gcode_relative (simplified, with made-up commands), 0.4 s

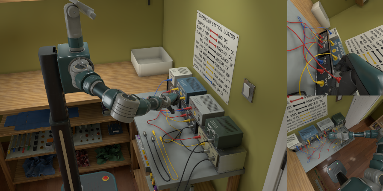R 544 -143 153, 54 11 -83, 34 88 34, 14, tips 18 27 107, 17 67 108, 7 43 74, -10 40 66, -21 39 58. Base. Camera 72 -1411 1031, 19 84 -51, 97 -23 -1

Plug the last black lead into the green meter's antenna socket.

G91 G1 X-61.5 Y-10.7 Z-32.5 A9.7 B17.2 C-17.3 S13.8
